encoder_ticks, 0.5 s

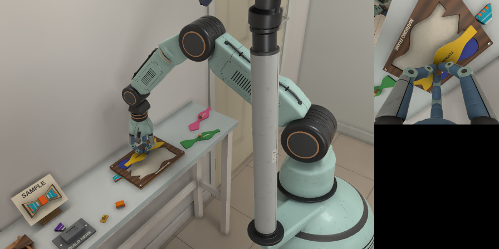R joints -24 45 87 -4 40 2, 506 234 57, 1 1 -100, 91 41 1, 5, tips 0 -8 146, 11 6 146, -10 6 146. Torso joints 291. Base. Camera -444 655 927, 67 -44 -60, -58 -81 -5
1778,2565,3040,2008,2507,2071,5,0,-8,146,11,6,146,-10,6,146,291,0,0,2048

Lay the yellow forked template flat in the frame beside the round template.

1782,2586,3038,2000,2487,2099,0,0,3,140,-2,-1,137,6,-2,136,291,0,0,2048
